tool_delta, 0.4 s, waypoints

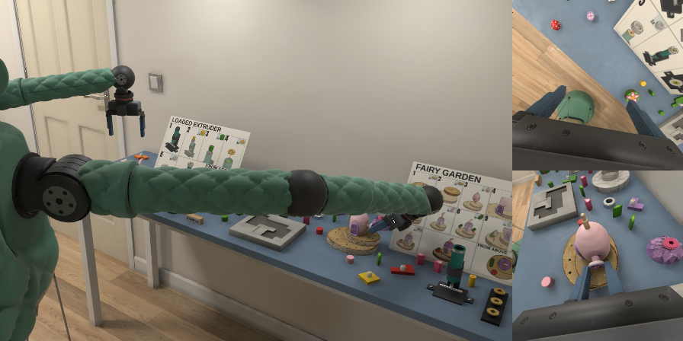R 403 724 1365, -57 69 44, 61 0 80, 26. L -477 523 1709, 0 100 0, 100 0 -7, 110. Base. Camera 795, 1 36 93, 100 -2 0

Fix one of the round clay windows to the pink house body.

R507500508500500500497 L500501500 B500500500
